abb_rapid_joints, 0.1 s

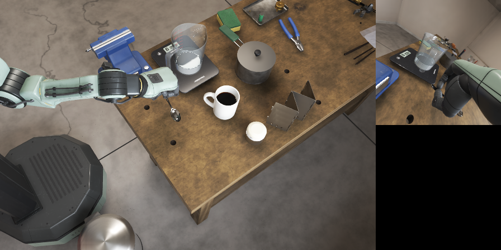R joints 46 16 100 31 -81 -36, 568 -321 80, 16 4 -99, 98 -7 16, 0, tips 23 44 129, 25 65 131, 8 52 81, -13 49 73. Torso joints 735. Camera 273 -841 1008, 28 36 -89, 82 -58 2
MoveAbsJ [46.2,16.2,99.9,31.5,-81.3,-36.5], vmax, fine, tool0;
g_MoveTo 0.0;
Set_thumb [22.6,43.9,129.1];
Set_index [24.9,64.7,130.6];
Set_middle [8.2,52.4,81.1];
Set_ring [-13.4,49.4,72.7];
Set_torso [735.1];

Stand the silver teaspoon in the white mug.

MoveAbsJ [49.1,17.4,98.2,38.1,-79.1,-29.9], vmax, fine, tool0;
Set_thumb [23.3,47.5,127.0];
Set_index [25.8,62.0,128.9];
Set_middle [8.2,52.4,81.3];
Set_ring [-13.5,50.2,71.9];
